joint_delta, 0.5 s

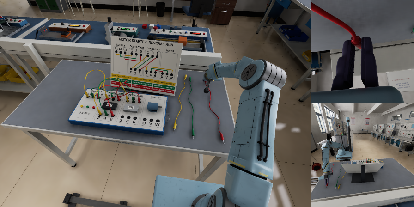R joints 16 62 24 73 -46 20 14, 802 -25 832, 56 7 -82, -12 99 0, 10. Torso joints 495. Base. Head 8 50. Camera 17 195 1479, 64 9 -77, 14 -99 0

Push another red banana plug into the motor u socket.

R634394664642505666235490 B500500500
